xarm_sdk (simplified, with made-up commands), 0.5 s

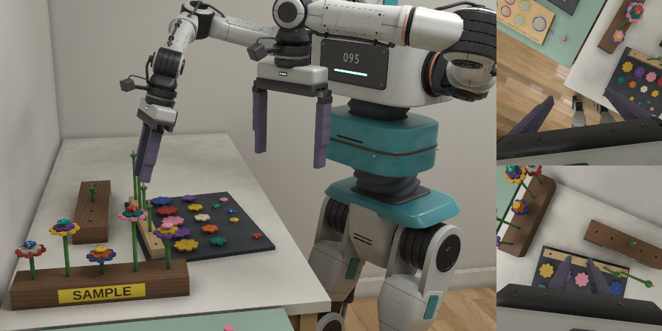R 565 -239 161, 26 -7 -96, -23 -97 1, 39. L 460 138 281, 0 0 -100, 17 -99 0, 128. Camera 1198 937 602, -60 -74 -30, -78 62 1
right.set_servo_cartesian([564.8, -239.5, 161.4, 179.6, -15.6, -13.2])
right.set_gripper_position(257)
left.set_servo_cartesian([459.6, 138.1, 281.2, 179.9, -0.1, 9.9])
left.set_gripper_position(850)

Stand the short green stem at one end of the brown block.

right.set_servo_cartesian([558.0, -201.2, 141.6, 180.2, -15.1, -13.3])
left.set_servo_cartesian([459.8, 137.8, 281.1, 179.9, 0.0, 9.9])
